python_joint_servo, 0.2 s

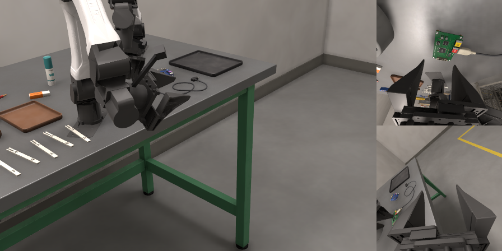R joints -55 1 135 60 26 90, 319 -371 977, 67 62 -42, 54 -79 -29, 75. L joints 80 21 97 44 78 -33, 118 -98 895, -16 -34 -93, 91 -42 0, 66. Camera 459 -1337 1375, -11 88 -46, 99 10 -4
right.servo_j([-0.964, 0.024, 2.365, 1.046, 0.450, 1.577])
right.gripper.move(0.075)
left.servo_j([1.393, 0.370, 1.687, 0.764, 1.354, -0.570])
left.gripper.move(0.066)

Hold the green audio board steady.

left.servo_j([1.372, 0.388, 1.690, 0.764, 1.364, -0.564])
